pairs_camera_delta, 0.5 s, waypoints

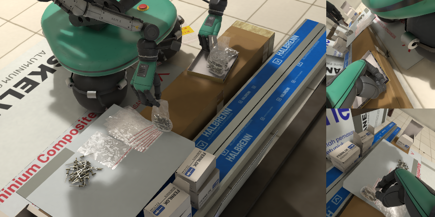R -19 -24 1490, 32 65 68, -49 73 -47, 0, tips 16 43 123, 22 56 126, 4 53 124, -13 48 122, -27 50 109. L 179 -244 1890, 16 71 68, 56 -64 54, 0, tips 16 -40 124, 21 -53 125, 4 -51 125, -13 -49 121, -28 -49 110. Camera 1255, -6 -72 -69

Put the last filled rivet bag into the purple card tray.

R: position x=+54 y=-80 z=+74 rotation rx=+3.7 ry=-0.8 rz=-1.1 thumb thumb_x=+0 thumb_y=+9 thumb_z=-3 index index_x=-1 index_y=-11 index_z=-4 middle middle_x=+0 middle_y=-2 middle_z=+0 ring ring_x=+0 ring_y=+0 ring_z=+0 little little_x=+0 little_y=+1 little_z=+0 | L: position x=+0 y=+0 z=-1 thumb thumb_x=+1 thumb_y=-13 thumb_z=-5 index index_x=-1 index_y=+8 index_z=-3 middle middle_x=+0 middle_y=+4 middle_z=-2 ring ring_x=+0 ring_y=+1 ring_z=+0 little little_x=+0 little_y=-1 little_z=+0
